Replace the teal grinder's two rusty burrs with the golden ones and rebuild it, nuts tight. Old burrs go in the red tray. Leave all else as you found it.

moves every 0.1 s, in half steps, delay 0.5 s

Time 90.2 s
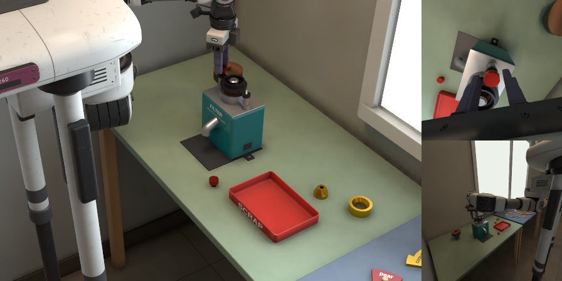C538 R511750654500600500538500593036e423694634

R500500500501620502500
R500500500501620502500
R500500500500612500464e498518501
R500502500500574500500
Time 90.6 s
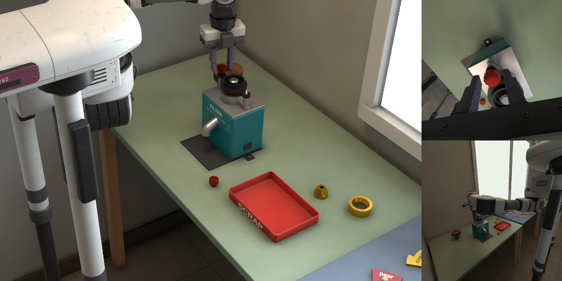C538 R511750654500600500595500531036e423696634

R500500500500534500500
R500500500
hold
hold
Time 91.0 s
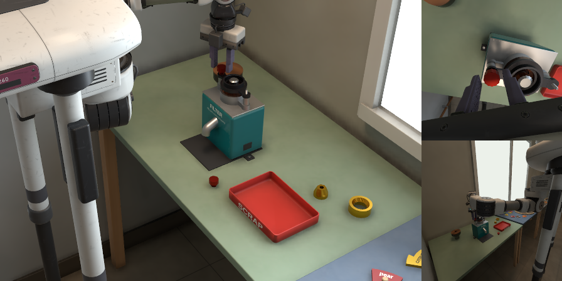C538 R511750654500600500579500438036e423698635

hold
hold
R500500500500452500500
R500500500500404500500
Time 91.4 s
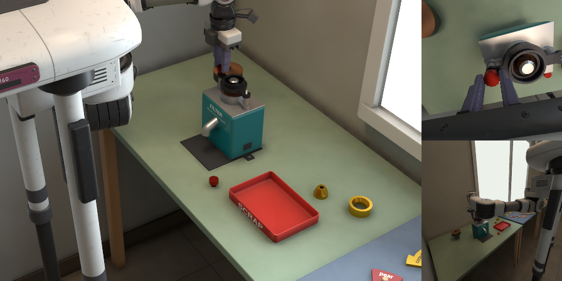C538 R511750654500600500553500415025e423700635

R500500500500382500500
R500500500500380500500
R500500500500380500500
R500500500500380500500
R500500500499380498500
R500500500499380498500
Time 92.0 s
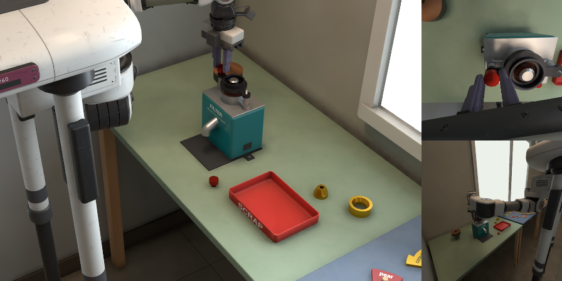C538 R511750654500600500578500437024e423699635

R498500501500380500500
R498500501500380500500
R498500501500380500500
R500500500500380500500
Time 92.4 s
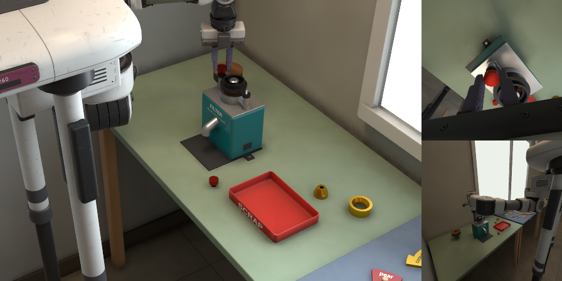C538 R511750654500600500598500518024e423697634

R500500500500378500500
R500500500500378500500
R498498501500380500500
R498498501500380500500
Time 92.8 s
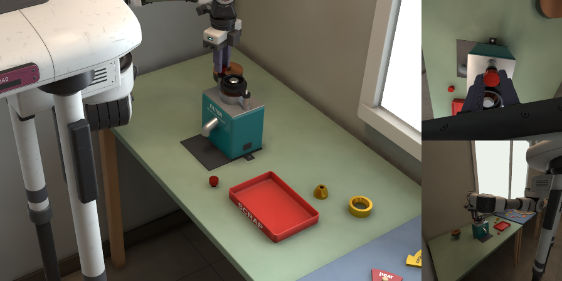C538 R511750654500600500550500587024e423694634

R498498501500380500500
R500500500500380500500e502482496
R500498500500380500500
R500498500500380500500
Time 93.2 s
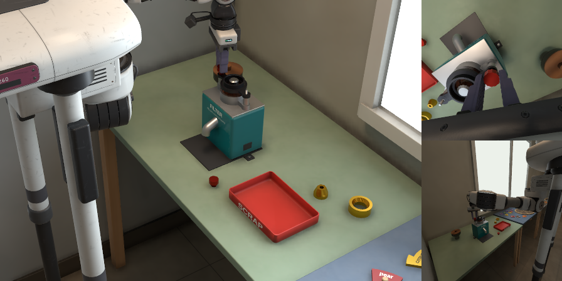C538 R511750654500600500465500594024e423689633

R498498501500380500500
R498498501500380500500
R498498501502380499500
R498498501502388499512
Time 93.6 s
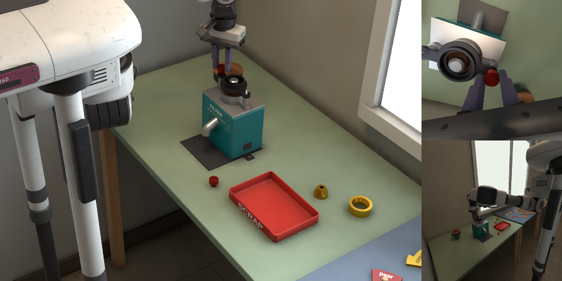C538 R511750654500600500406500534024e424685632

R498498501500424500500
R498500501500466500500
hold
R498500501500498500500
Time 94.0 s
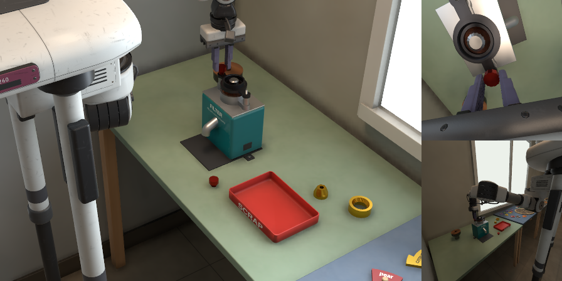C538 R511750654500600500413499450024e425680631

hold
hold
hold
hold
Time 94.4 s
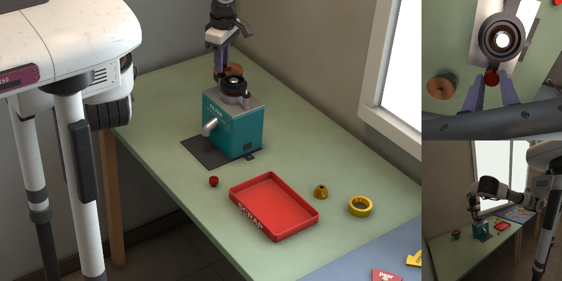C538 R511750654500600500452499412024e425676630

R502500499500548500500e494518505
R502500499500596500500
R500500500500618500500
R500500500502620499500
R500500500502620499500
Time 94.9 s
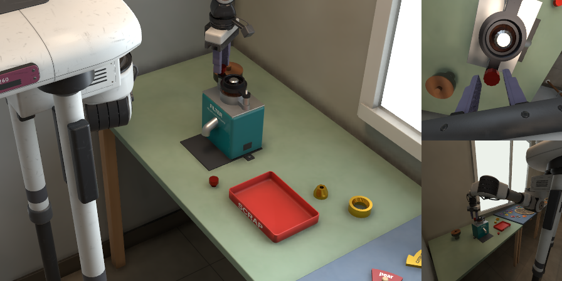C538 R511750654500600500454500411036e425676630

R500500500501620502500
R500500500501620502500
R501500502500620500500
R500500500500620500500
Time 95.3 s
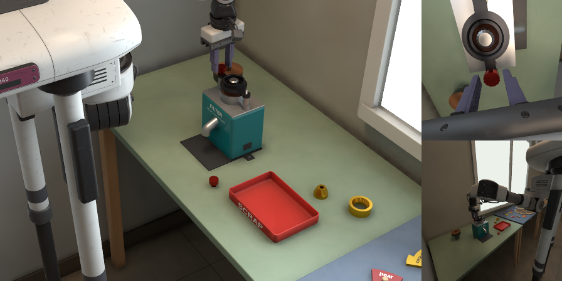C538 R511750654500600500414500448036e424680631

R500500500500620500500e497528505
R500500500500620500500
R500502500500620500500
R500500500500620500500
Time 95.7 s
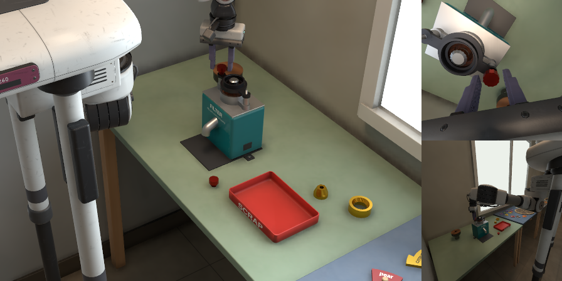C538 R511750654500600500402500522036e424685632

R500500500501620502500
R500500500501620502500
R502500499500620500500
R500500500500620500500
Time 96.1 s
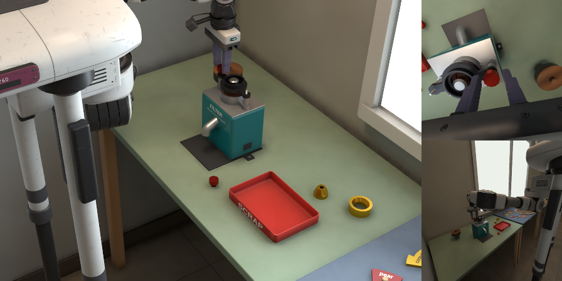C538 R511750654500600500463500593036e423690633

R500500500500620500500
R500500500500620500500
R500500500500620500500
R500500500501620502500e503520503
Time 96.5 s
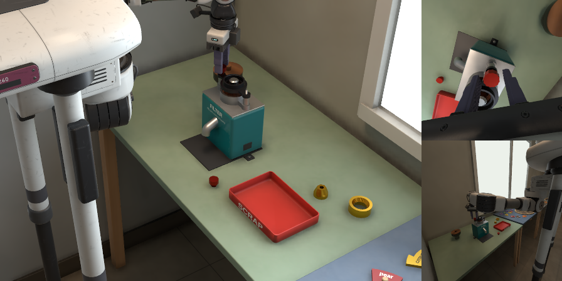C538 R511750654500600501547500588036e423693634

R500500500501620502500
R500502500500620500500
R500500500500612500464
R500500500500576500500
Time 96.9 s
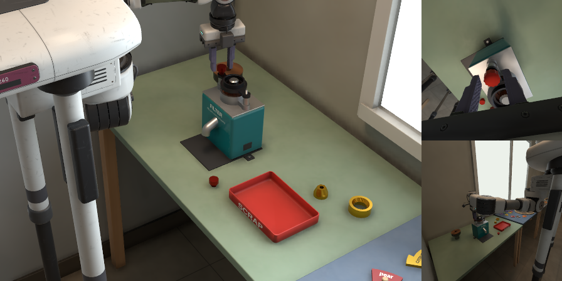C538 R511750654500600500598500521036e423696634

R500500500501534502500
R500500500500510500500
R500500500500502500500
hold
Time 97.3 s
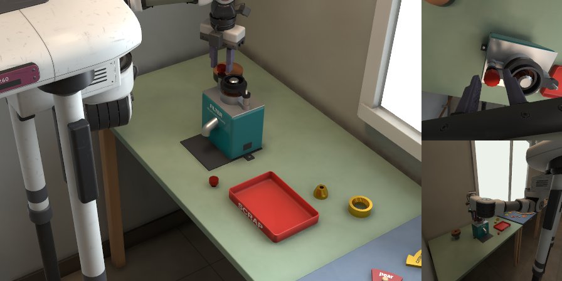C538 R511750654500600500579500439036e423700635

hold
hold
hold
R500500500500452500500
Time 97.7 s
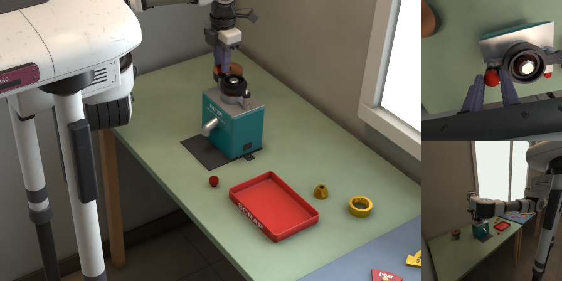C538 R511750654500600500553500415025e423700635

R500500500500404500500
R500500500500382500500
R500500500500380500500
R500500500500380500500
R500500500500380500500
R500500500500380500500
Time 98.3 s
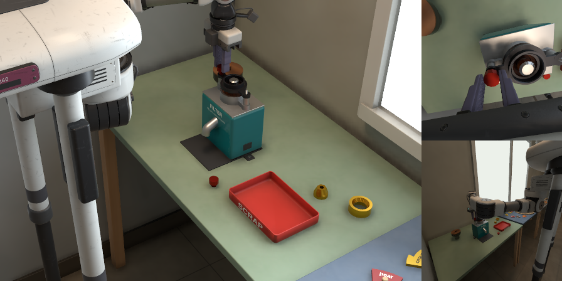C538 R511750654500600500563500422024e423700635

R500500500500380500500
R500500500500380500500
R498500501500378500500
R498500501500378500500
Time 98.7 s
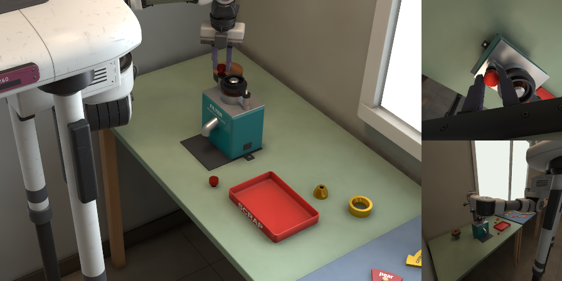C538 R511750654500600500599500486024e423697635

R500500500500380500500
R500500500502380499500e497488497
R500498500502380499500
R498498501500380500500
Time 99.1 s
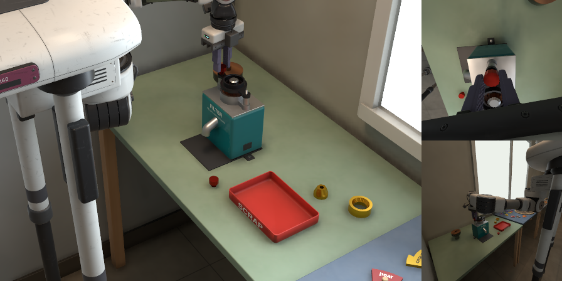C538 R511750654499600500567500574024e423694634

R498498501500380500500
R498498501500380500500
R500498500500380500500
R500498500500380500500
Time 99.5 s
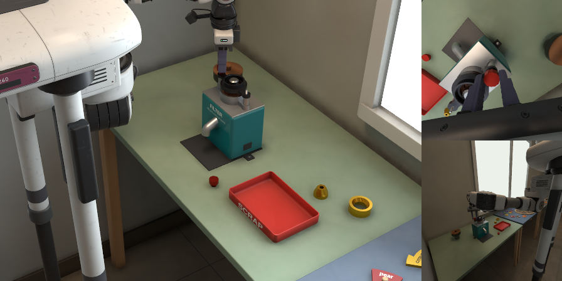C538 R511750654499600500497500600024e423691634

R500498500500380500500
R498498501500380500500
R498498501500380500500
R498498501500380500500
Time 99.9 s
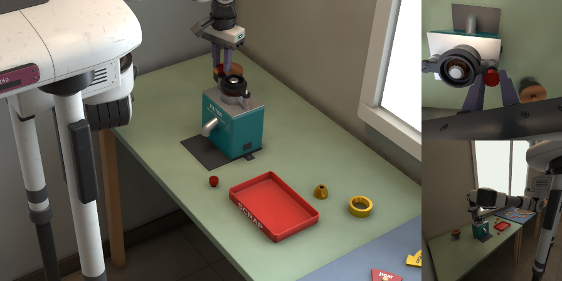C538 R511750654500600500416500554024e423687633

R498498501500388500512e502478493
R498498501500424500500
R498498501500466500500
R498500501500490500500
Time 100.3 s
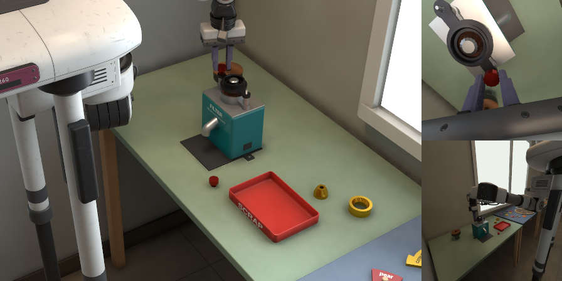C538 R511750654500600500405500470024e424681632

hold
R500500500
hold
hold
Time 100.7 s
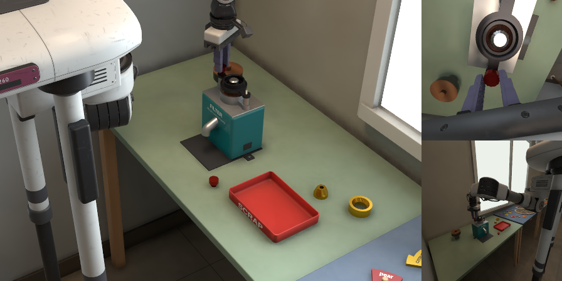C538 R511750654500600500450500414024e425677630

hold
R500500500500548500500
R500500500501596502500
R500500500502618499500
R502500499500620500500
R500500500500620500500
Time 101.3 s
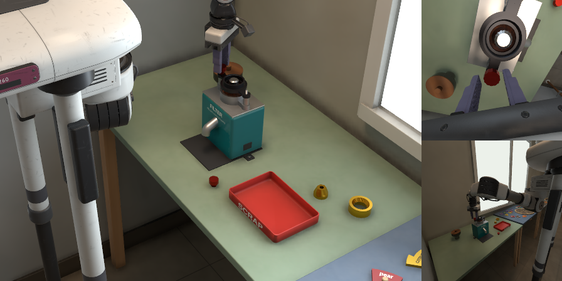C538 R511750654500600500454500411036e425677630

R500500500500620500500
R500502500500620500500
R500500500500620500500e498530507
R500500500500620500500
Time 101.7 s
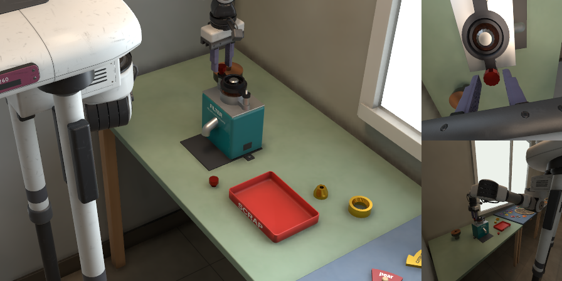C538 R511750654500600500414500448036e424680631

R500500500500620500500
R500500500500620500500
R502500499500620500500
R500500500500620500500
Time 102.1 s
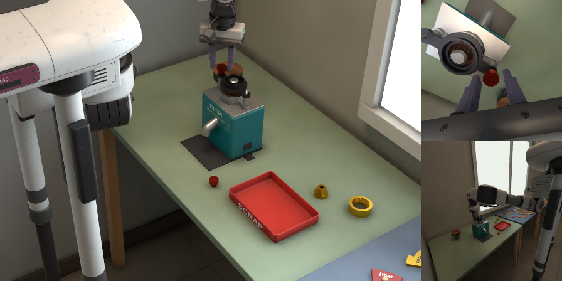C538 R511750654500600500405500532036e423685632

R500502500500620500500
R500500500500620500500
R500500500500620500500
R500500500500620500500
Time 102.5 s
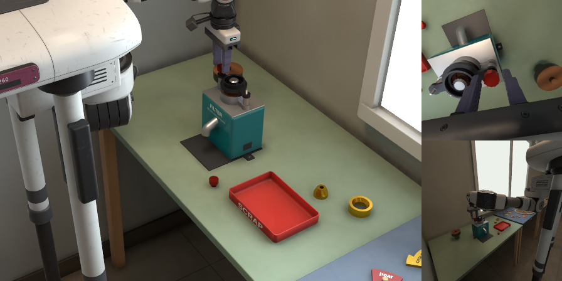C538 R511750654500600500463500593036e423690633

R500500500500620500500
R500500500500620500500
R500500500500620500500
R500500500500620500500
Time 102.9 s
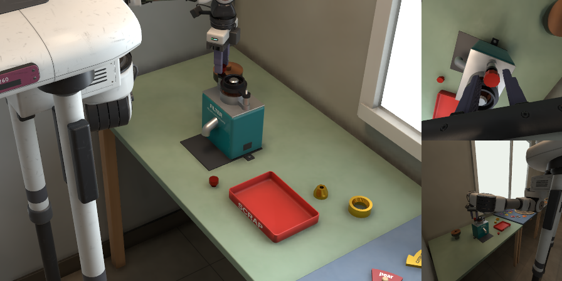C538 R511750654500600500547500588036e423694634

R500500500500620500500
R500500500500620500500
R500500500500614500464e501514502
R500500500500576500500
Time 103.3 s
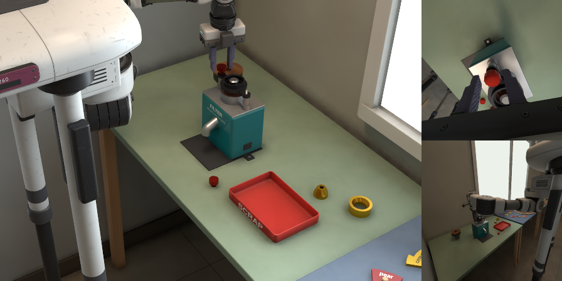C538 R511750654500600500598500521036e423696634

R500500500503534500500
R500500500
R500500500500502500500
hold
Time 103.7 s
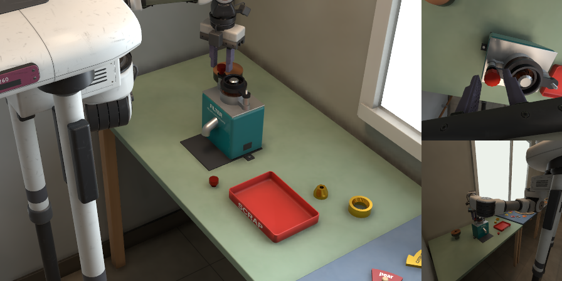C538 R511750654500600500579500439036e423699635

hold
hold
hold
R500500500500450500500
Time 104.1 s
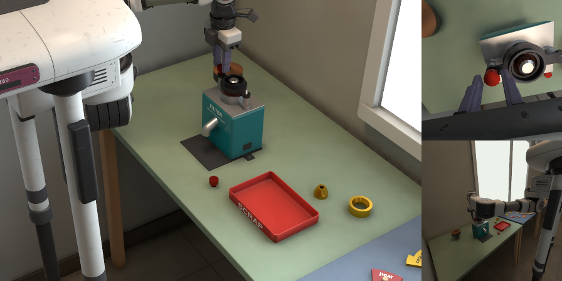C538 R511750654500600501553501415031e423700635

R500500500499402498500
R500500500499382498500
R500500500500382500500
R500500500500380500500
R500500500499380498500
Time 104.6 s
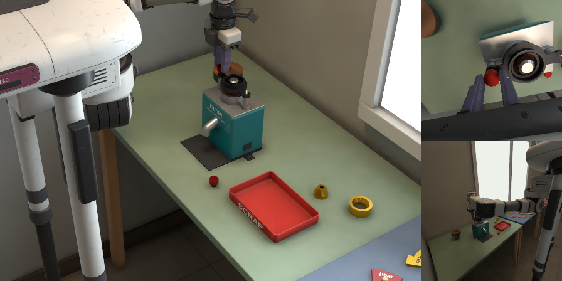C538 R511750654500600500555500417025e423700635

R498500501499380498500e496494498
R498500501500380500500
R498500501500378500500
R498500501502378499500
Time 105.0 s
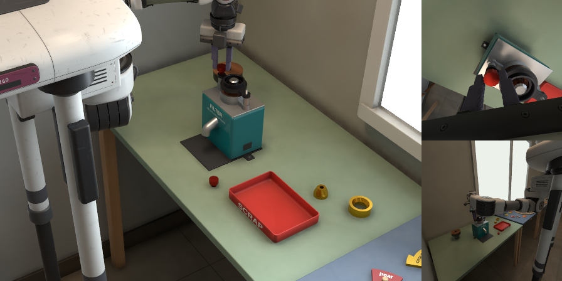C538 R511750654499600500599501486025e423698635

R498500501500380500500
R498500501500380500500
R498500501501380502500
R498500501500380500500
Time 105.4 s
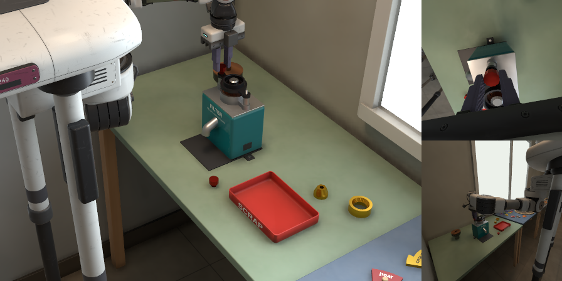C538 R511750654500600500575501566025e423695634

R498500501500380500500
R498500501500380500500
R498500501500380500500e503484497
R498500501500380500500
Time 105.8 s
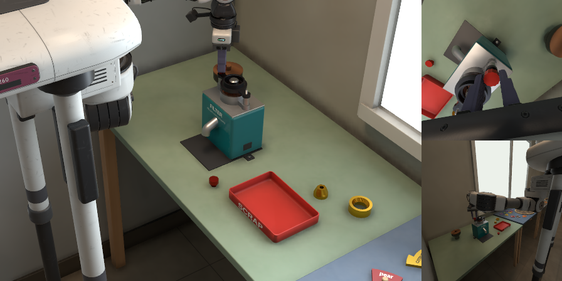C538 R512750654500600500508500600025e423692634

R498500501500380500500
R500500500500380500500
R500500500500380500500
R500500500500380500500
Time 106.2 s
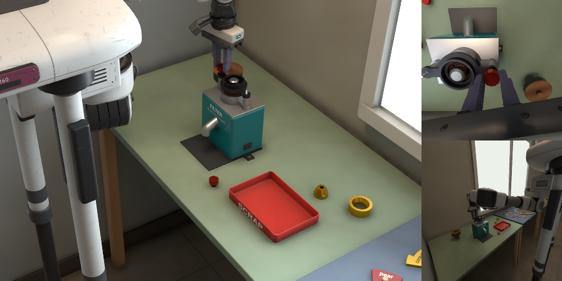C538 R512750654500600500422500562025e423688633

R498500501499380498500
R498500501499388498511
R500500500500424500500
R500500500501466502500
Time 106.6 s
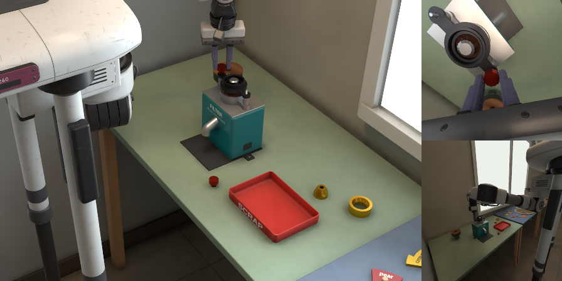C538 R511749654500600500400500491025e424683632

R500500500500490500500
hold
hold
hold
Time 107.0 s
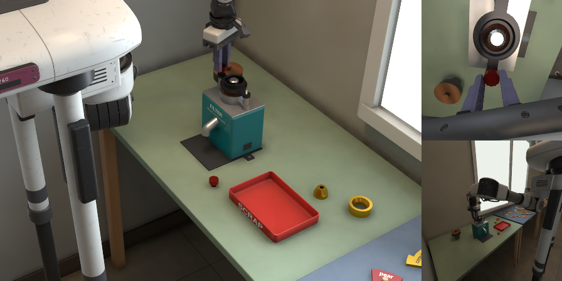C538 R511749654500600500447500415025e425678630

hold
hold
R500500500500550500500
R500500500500598500500
R500500500500618500500
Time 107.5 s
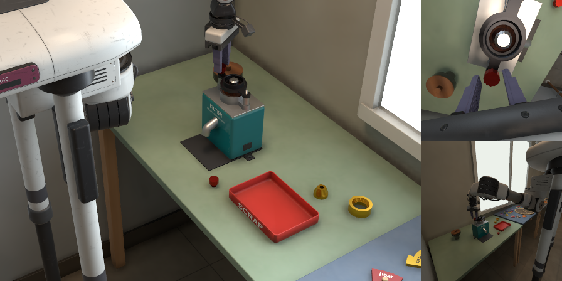C538 R511749654500600500454500411036e425676630

R500500500500618500500
R500500500500620500500e494532508
R500500500502620499500
R500502500502620499500
R500502500501620502500
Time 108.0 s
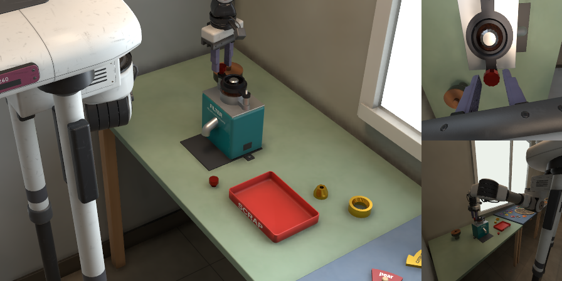C538 R511749654500600500420500440036e425679631

R500500500501620502500
R500500500500620500500
R500500500500620500500
R501500502500620500500
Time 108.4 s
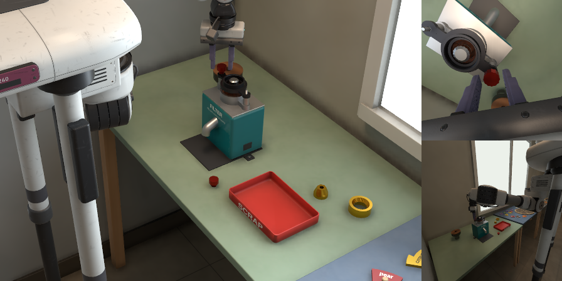C538 R511749654500600500402500522036e423685632

R500500500500620500500e501524504
R500500500500620500500
R500500500500620500500
R500500500501620502500
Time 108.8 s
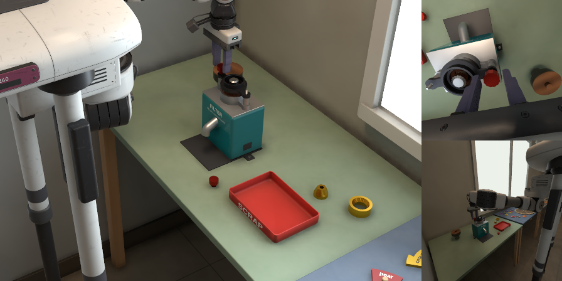C538 R511750654500600500454500589036e423689633

R500500500501620502500
R500500500500620500500
R500500500500620500500
R500500500500620500500
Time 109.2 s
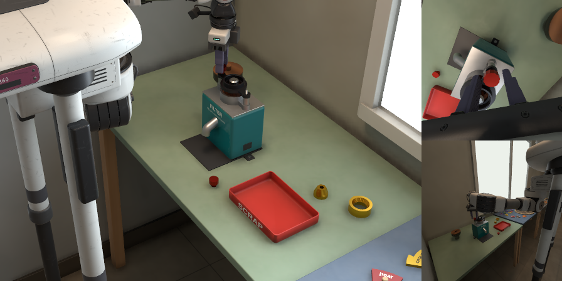C538 R511749654500600500538500593036e423693634

R502500499500620500500
R500500500500620500500
R500500500501620502500
R500500500501612502464e501514502
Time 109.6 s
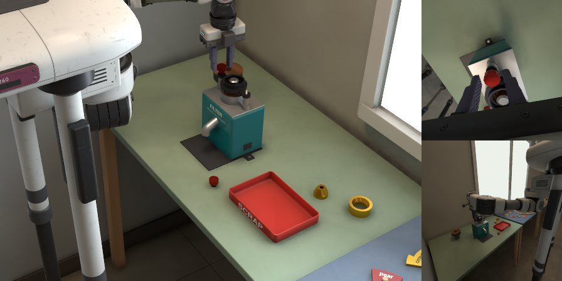C538 R511749654500600500595500531036e423696634

R500500500500576500500
R500500500500534500500
hold
hold
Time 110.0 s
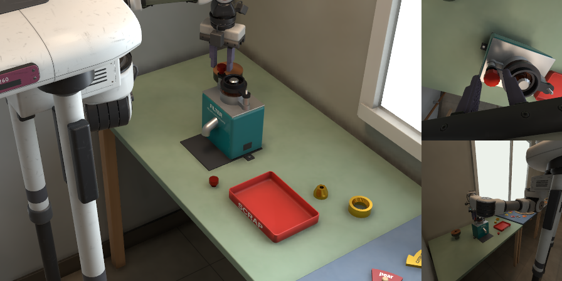C538 R511749654500600500585500448036e423698635

R500500500500500500500
hold
hold
hold
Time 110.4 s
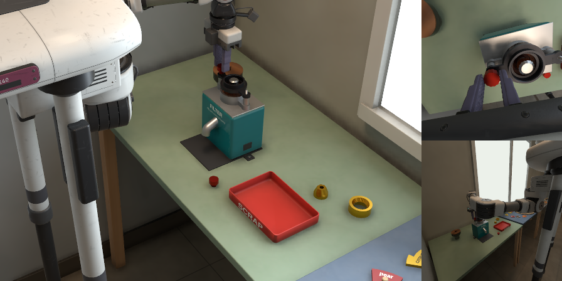C538 R511749654500600500553500415025e423700635

R500500500500450500500
R500500500500400500500
R500500500500378500500
R500500500500378500500
R500500500500376500500
R500500500500376500500
R500500500500376500500
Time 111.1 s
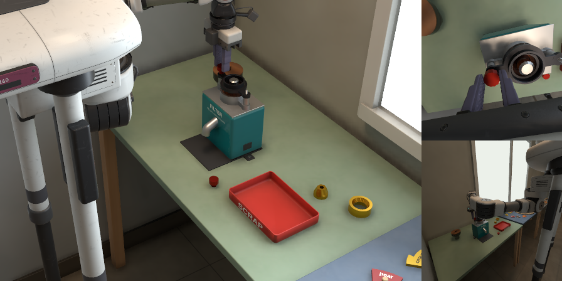C538 R511749654500600500563500423025e423700635

R500500500500376500500
R500500500499376498500
R500500500499376498500e499492498
R500500500500376500500
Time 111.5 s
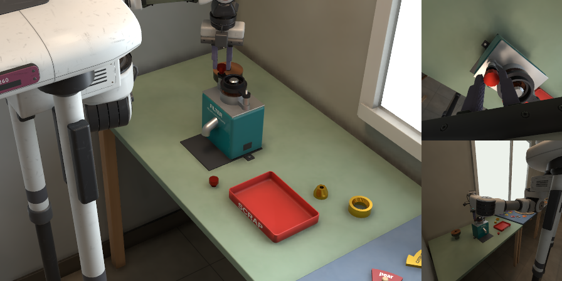C538 R511749654500600500600500500025e423697635

R500500500500376500500
R500500500500376500500
R500500500500376500500
R500500500500376500500
